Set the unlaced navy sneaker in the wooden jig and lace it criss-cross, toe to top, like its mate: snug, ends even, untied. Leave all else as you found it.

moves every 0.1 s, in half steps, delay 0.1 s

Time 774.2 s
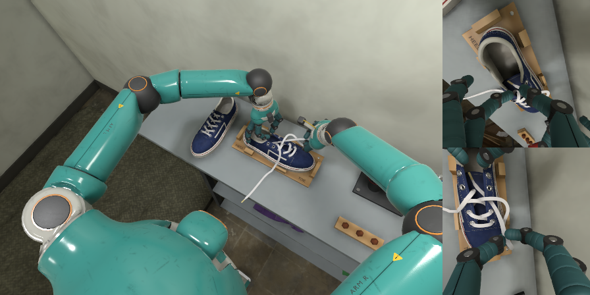C564 R555695345493591541558470576014t500484646i512492634m488537646e569603260 L521697354517598491588490547038t500513645i512427646m488489646e439629347

R495500489484522508500
R494500487487520506500
R494502487489520505500
R494502490490520504500
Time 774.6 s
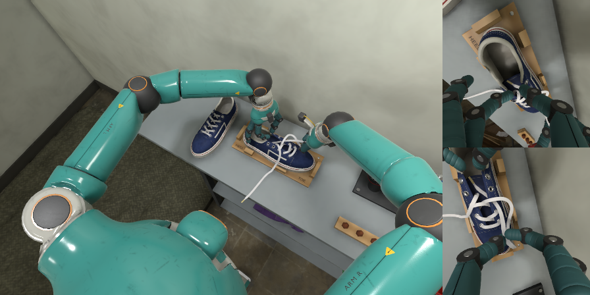C564 R554695342493595532571482569014t500484646i512492634m488537646e566601262 L521697354517598491588490547038t500513645i512427646m488489646e439629347

R493502493495518503500
R490502499498512501500
R489506502498506501500
R492506505
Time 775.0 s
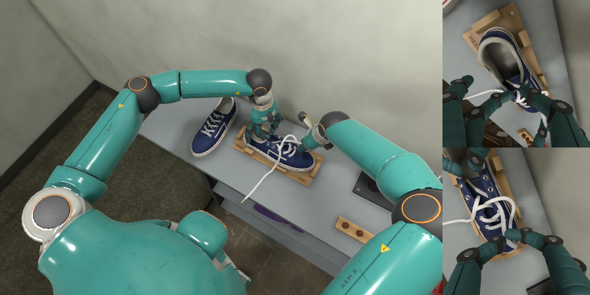C564 R552696341495595529578486561014t500484646i512492634m488537646e565600263 L521697354517598491588490547038t500513645i512427646m488489646e439629347

R495504503
hold
hold
hold
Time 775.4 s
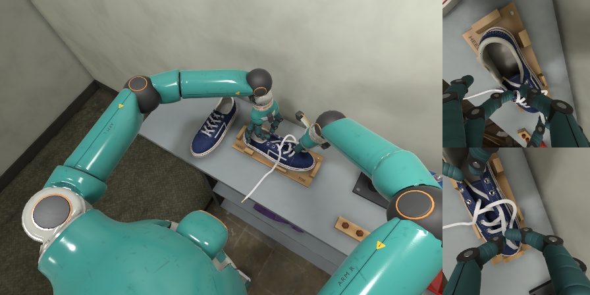C564 R551697342495596529578486560014t500484646i512492634m488537646e564600264 L521697354517598491588490547038t500513645i512427646m488489646e439629347

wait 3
L512498504498496497500
R501500502 L527494509496492493500
L544492513495488489500
L555490515494484487500
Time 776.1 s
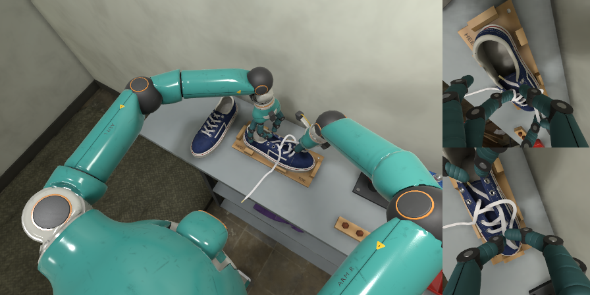C564 R551697342495596529578486560014t500484646i512492634m488537646e564601264 L525696355520597490586488550038t500513645i512427646m488489646e442630345

L560488516493484485500
L558490517493484485500
L547502515495486489500
L536512508497490492500
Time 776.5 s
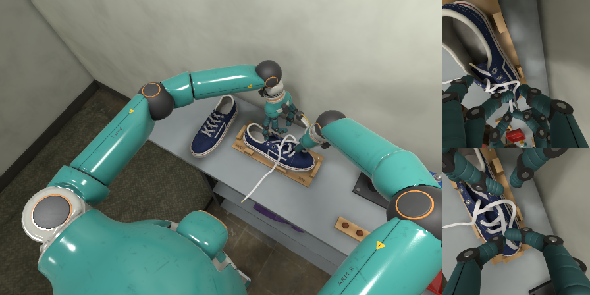C564 R551697342495596529578486560014t500484646i512492634m488537646e564601264 L537694359531594488577482561038t500513645i512427646m488489646e450632341

L522522500
L510528496501498497500
L502528496
R498500501500498500500 L500524496
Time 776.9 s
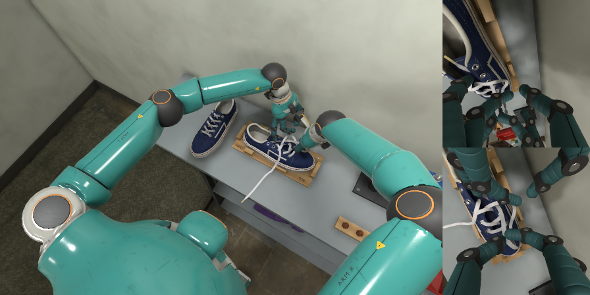C564 R551697342495596529578486560014t500484646i512492634m488537646e564601264 L541699359534593488575481563038t500513645i512427646m488489646e453635339

R500500504502492499500 L500518496
R501502509505486497500 L501516497
R502504515507480496500 L498514501
R498506520507474496500 L495512503i500501500
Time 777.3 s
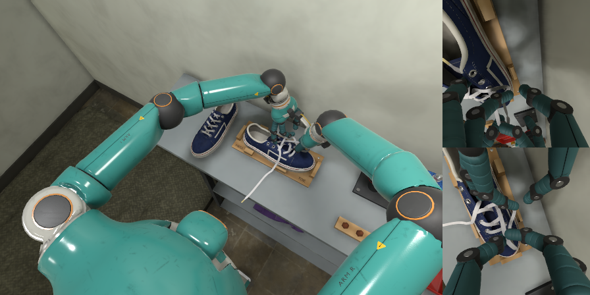C564 R551697343494595531573484566014t500484646i512492634m488537646e565602264 L541703358534593488575480563038t500513645i512427646m488489646e453637338

R494508520508470497500 L490506506i500502501
R489508519508472497500 L487502509
R489508516508480497500 L485502510i500502501
R490506511505486497500 L485500510i500502501
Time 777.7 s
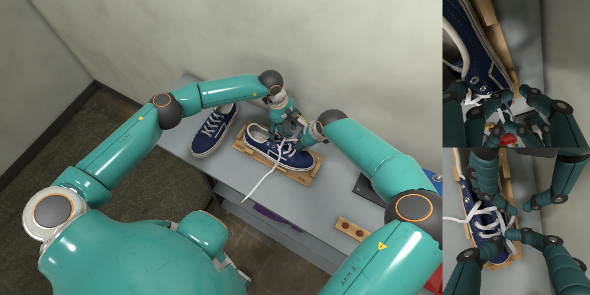C564 R550698348490594534558478578014t500484646i512492634m488537646e566608264 L539704359534593488575481564037t500513645i512428647m488489646e450637340

R494504506502492499500 L486498511i500501501
L488496508
L493490504i500498499
L497484502i500497498
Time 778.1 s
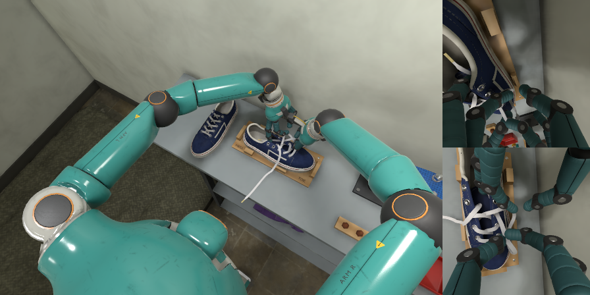C564 R549699349489593535554477581014t500484646i512492634m488537646e566609265 L537703361534593488575481563037t500513645i512429648m488489646e448637341

L501478502
L501474502i500499499
L498470501501502502500i500501500
L489470498500504504500
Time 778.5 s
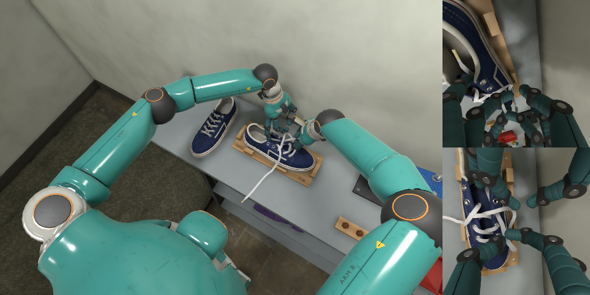C564 R549699349489593535554477581014t500484646i512492634m488537646e566609265 L536698362534593488575480563038t500513645i512427646m488489646e447634342

L463478490504510510500
L438490480507518515500
L426502476509522518500
L430508476507520519500
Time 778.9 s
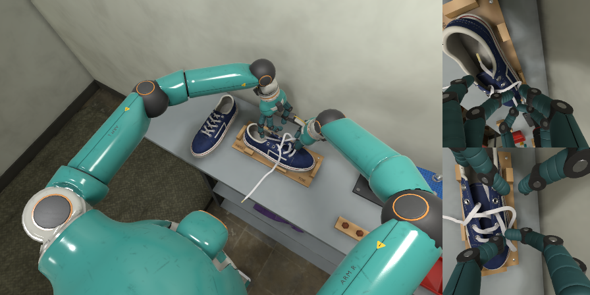C564 R549699349489593535554477581014t500484646i512492634m488537646e566609265 L527694359526596489582484555037t500513645i512428646m488489646e439629346

L453512482504514514500
L479512492503508508500
L493508497
hold
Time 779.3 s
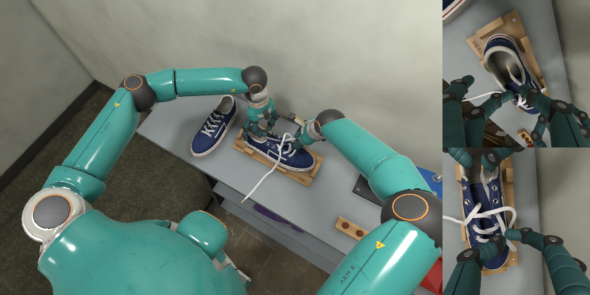C564 R549699349489593535554477581014t500484646i512492634m488537646e566609265 L518697356517598491588490547037t500513645i512428646m488489646e436629348

L500500500
hold
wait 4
L498502501502508499500
L498502504503516501500
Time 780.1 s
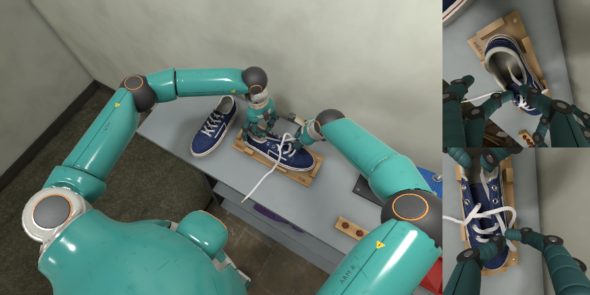C564 R549699349489593535554477581014t500484646i512492634m488537646e566609265 L518697356516598491588490546037t500513645i512428646m488489646e436629348

L496504505503526501500
L496504505504534502500
L494504506506536501500
L495504508506536501500
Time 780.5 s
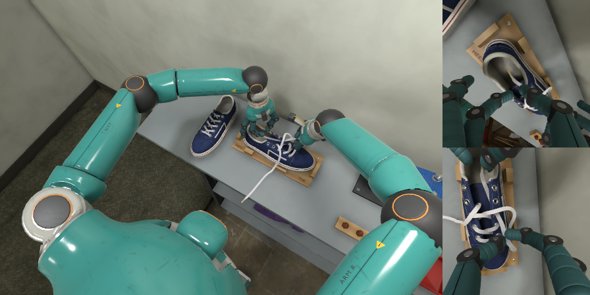C564 R549699349489593535554477581014t500484646i512492634m488537646e566609265 L517698357513599490596490527037t500513645i512428646m488489646e437629347

L495506508506536501500
L494506506506536501500
L494504506506536501500
L495504508506536501500
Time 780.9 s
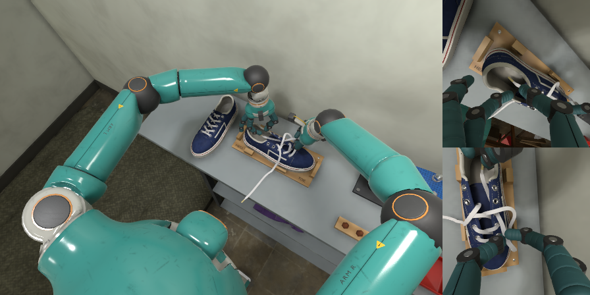C564 R549699349489593535554477581014t500484646i512492634m488537646e566609265 L516699358510599491599490500037t500513645i512428646m488489646e438630347

L497510507506532501500
L496516505503526501500
L497522502503516501500
L498526501
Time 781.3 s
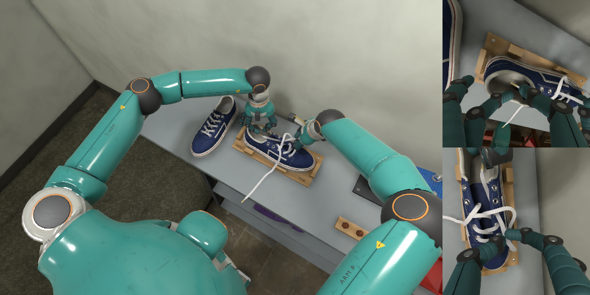C564 R549699349489593535554477581014t500484646i512492634m488537646e566609265 L515701360507599492597491478037t500513645i512428646m488489646e439631346

L500526500
L500522500
L500516500
L500512500
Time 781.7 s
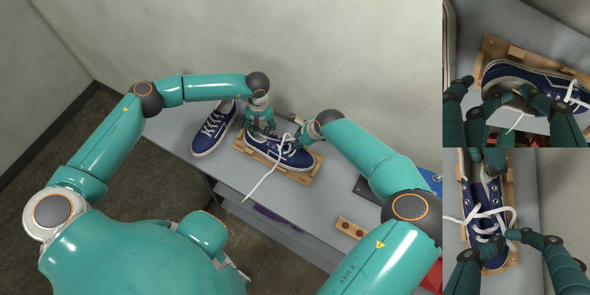C564 R549699349489593535554477581014t500484646i512492634m488537646e566609265 L515706360507599493597491476037t500513645i512428646m488489646e440634346

hold
L500502500
hold
R500500500 Lt500500501m500499501
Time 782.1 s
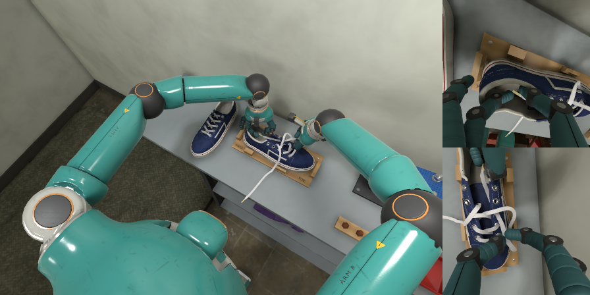C564 R549699349489593535554477581014t500484646i512492634m488537646e566609265 L515707360507599493597491477037t500512646i512428646m488489647e440634345

hold
Lm500498501
hold
Lm500498500
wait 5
Lt500492498m500506499
Lt500491497
Lt500491497
Lt500498499
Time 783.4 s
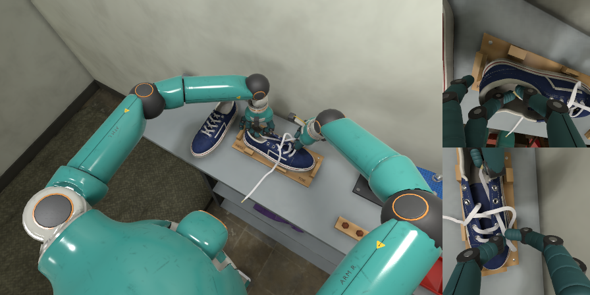C564 R549699349489593535554477581014t500484646i512492634m488537646e566609265 L515708360507599493597491477028t500505644i512428646m488493646e440634346

Lt500502500
Lm500501499
hold
Lt500501501
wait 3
Lt500505500m500495501
hold
hold
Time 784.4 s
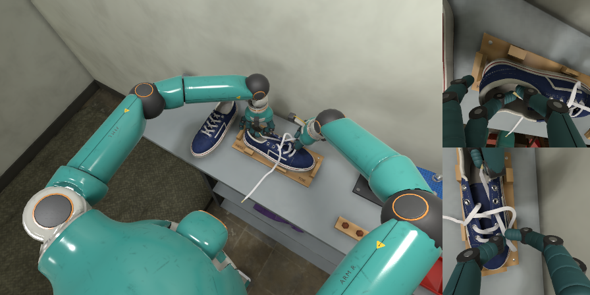C564 R549699349489593535554477581014t500484646i512492634m488537646e566609265 L515707360507599493597491477032t500509645i512428646m488492646e440634346

Lt500502501
hold
Lm500498501
hold
Lm500497501
Lt500501500m500497501
hold
Lt500502500
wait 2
L500498500
hold
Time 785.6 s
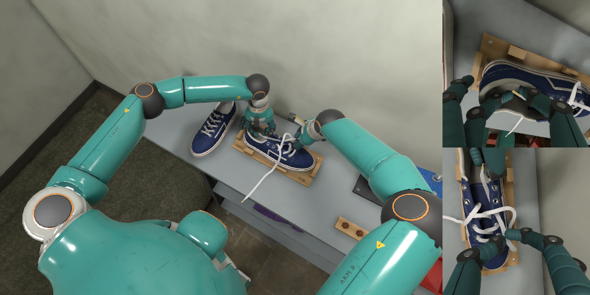C564 R549699349489593535554477581014t500484646i512492634m488537646e566609265 L515707360507600493597491477037t500513645i512428646m488488647e440634345

L502498499
L502498499t500499500m500501499
Lm500502499
Lt500498501
Lt500499501m500501500
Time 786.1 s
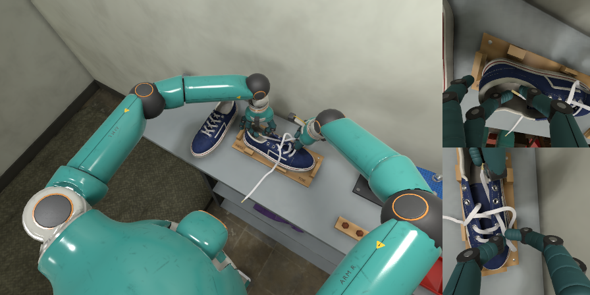C564 R549699349489593535554477581014t500484646i512492634m488537646e566609265 L515707359507599493597491477036t500512646i512428646m488489646e440634345

Lt500501500
Lt500501499
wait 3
L500500500500496500500
L500500500500490500500
L500500500500486500500
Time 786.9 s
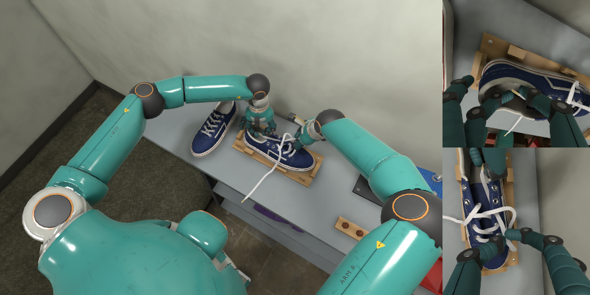C564 R549699349489593535554477581014t500484646i512492634m488537646e566609265 L515707359507599493598491480037t500512645i512428646m488489647e440634346

L500502500500484500500t500500501
L500502500500484500500
L500502500499488498500
L500500500499494498500t500501501
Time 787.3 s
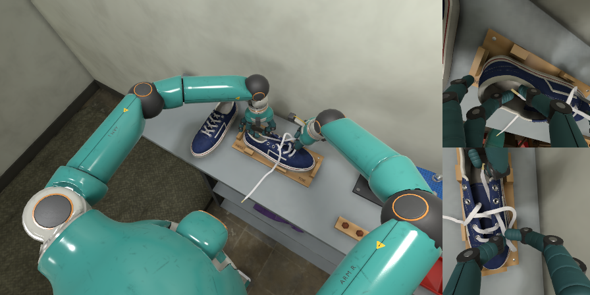C564 R549699349489593535554477581014t500484646i512492634m488537646e566609265 L515707359508599494599491490036t500512646i512428646m488489647e439634346

Lm500499500
hold
Lm500498501
Lt500502500m500497501
Lt500502499m500496501
Lt500503498
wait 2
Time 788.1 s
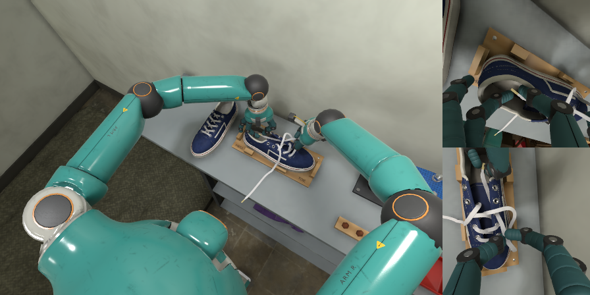C564 R549699349489593535554477581014t500484646i512492634m488537646e566609265 L515707359509599494599491491037t500513644i512428646m488489647e439634346

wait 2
Lt500496501m500506499
hold
L498502501
Lm500504499
Lm500501499
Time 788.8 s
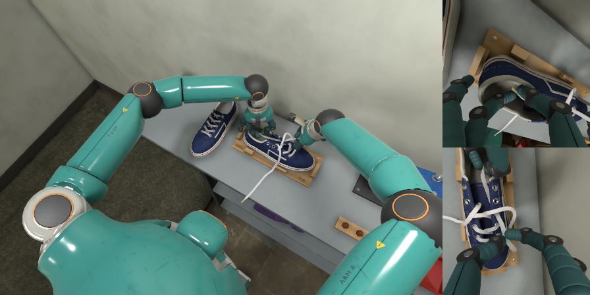C564 R549699349489593535554477581014t500484646i512492634m488537646e566609265 L515707359509599494599490491031t500509644i512428646m488494646e439634346

hold
Lm500499500
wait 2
Rt500496499
hold
Rt500496499
Rt500494500
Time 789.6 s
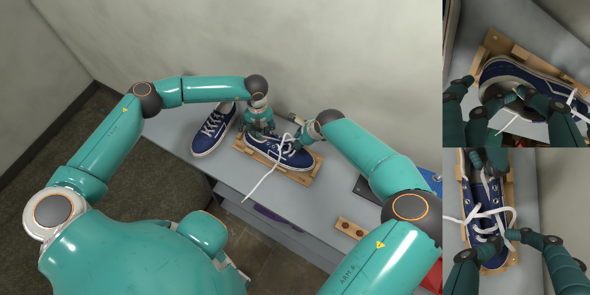C564 R549699349489593535554477581018t500480645i512492633m488537646e566609265 L515707359509599494599490491031t500509644i512428646m488494645e439634346

Rt500493500
Rt500493501
Rt500493500
Rt500493500
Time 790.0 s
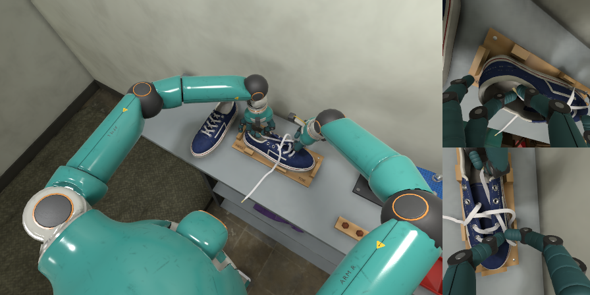C564 R549699349489593535554477581025t500473645i512492633m488537646e566609265 L515707359509599494599490491031t500509644i512428646m488494645e439634346

Rt500495500
hold
hold
hold
R500496496e497490499
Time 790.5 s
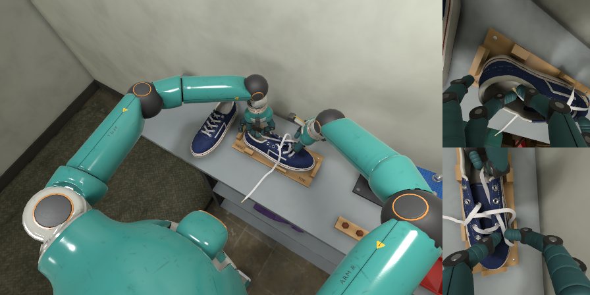C564 R549699349489593535554477581030t500468645i512492633m488537646e566609265 L515707359509599494599490491031t500509644i512428646m488494645e439634346

R497492492
R498484485501498502500
R498484478500498507500
R502480473500496514500 L498498501
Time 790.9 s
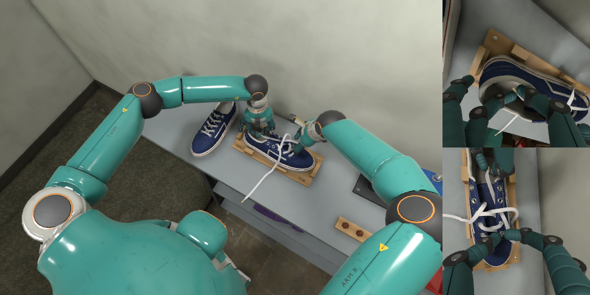C564 R548696346487593535554477581030t500468645i512492633m488537646e567606262 L515707359509599494599490491031t500509644i512428646m488494645e439634346

R502478470501492523500 L497496502
R506480468502488529500 L493492504
R508480469502488532500 L489490505
R511480469502488532500 L485488507
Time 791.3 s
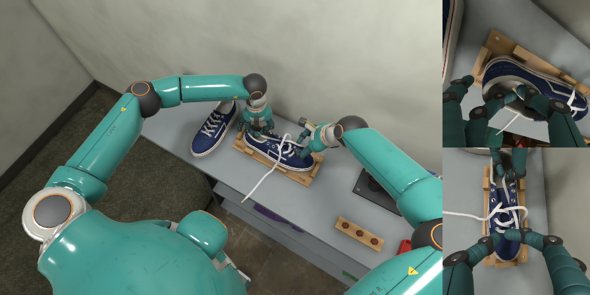C564 R549692339466588534552487585030t500468645i512492633m488537646e577612251 L513706360509599494599490491031t500509644i512428646m488494645e437633347

R509480473502490529500 L487488509
R505486478502492525500 L488484508
R503490486501494516500 L487478506m500498501
R500496493501496509500 L487474506
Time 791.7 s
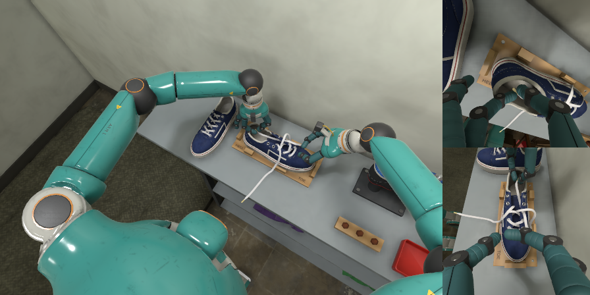C564 R550688334450580532548495588030t500468645i512492633m488537646e581618245 L511702361509599494599490491031t500509644i512428646m488494645e434631348

L488474508
L490478506m500501500
L493484504
hold
